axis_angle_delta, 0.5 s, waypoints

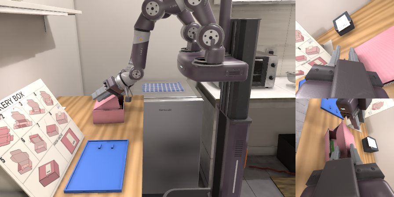R 467 -5 1030, 39 77 -50, 74 5 67, 34. L 551 128 1043, 85 -5 -52, -38 -75 -54, 30. Base. Camera 328 1149 1378, -1 -95 -32, -100 2 -1

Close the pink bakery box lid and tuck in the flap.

right position: -1.4 -0.1 -2.4; rotation: 0.06 -1.00 -0.02 5.6; gripper: 5.1
left position: 2.6 -0.4 -0.5; rotation: 0.86 -0.02 -0.50 9.8
base: 0.0 0.0 0.0
